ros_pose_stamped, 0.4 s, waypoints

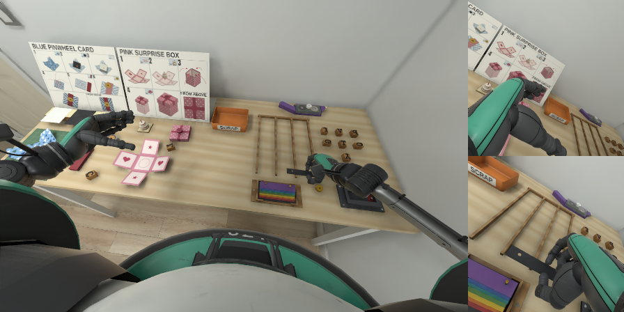R 385 -219 79, 1 20 -98, 100 0 2, 8, tips 18 30 107, 18 62 108, 7 45 63, -10 42 56, -22 42 51. L 349 321 285, 43 -84 -34, -90 -44 -4, 96, tips 15 12 123, 21 -106 124, 4 -106 125, -13 -107 122, -28 -104 102. Base. Camera 80 8 618, 55 7 -84, 12 -99 0
right_pose: {position: {x: 0.3852, y: -0.2194, z: 0.0795}, orientation: {x: -0.703, y: -0.704, z: -0.075, w: 0.064}}
right_gripper: {position: 0.0083}
right_thumb: {thumb_x: 0.0180, thumb_y: 0.0300, thumb_z: 0.1071}
right_index: {index_x: 0.0177, index_y: 0.0619, index_z: 0.1085}
right_middle: {middle_x: 0.0066, middle_y: 0.0446, middle_z: 0.0627}
right_ring: {ring_x: -0.0102, ring_y: 0.0423, ring_z: 0.0562}
right_little: {little_x: -0.0218, little_y: 0.0418, little_z: 0.0513}
left_pose: {position: {x: 0.3493, y: 0.3211, z: 0.2851}, orientation: {x: 0.688, y: -0.441, z: 0.497, w: 0.292}}
left_gripper: {position: 0.0960}
left_thumb: {thumb_x: 0.0150, thumb_y: 0.0120, thumb_z: 0.1231}
left_index: {index_x: 0.0211, index_y: -0.1056, index_z: 0.1242}
left_middle: {middle_x: 0.0040, middle_y: -0.1062, middle_z: 0.1253}
left_ring: {ring_x: -0.0126, ring_y: -0.1069, ring_z: 0.1215}
left_little: {little_x: -0.0281, little_y: -0.1044, little_z: 0.1022}
base: {forward: 0.0000, left: 0.0000, turn_left: 0.000}

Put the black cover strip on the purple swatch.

right_pose: {position: {x: 0.3552, y: -0.1722, z: 0.0594}, orientation: {x: -0.708, y: -0.703, z: -0.052, w: 0.046}}
right_gripper: {position: 0.0000}
right_thumb: {thumb_x: 0.0181, thumb_y: 0.0355, thumb_z: 0.1036}
right_index: {index_x: 0.0189, index_y: 0.0539, index_z: 0.1045}
right_middle: {middle_x: 0.0066, middle_y: 0.0446, middle_z: 0.0626}
right_ring: {ring_x: -0.0103, ring_y: 0.0424, ring_z: 0.0560}
right_little: {little_x: -0.0211, little_y: 0.0410, little_z: 0.0519}
left_pose: {position: {x: 0.3494, y: 0.3210, z: 0.2852}, orientation: {x: 0.688, y: -0.441, z: 0.497, w: 0.292}}
base: {forward: 0.0000, left: 0.0000, turn_left: -0.001}
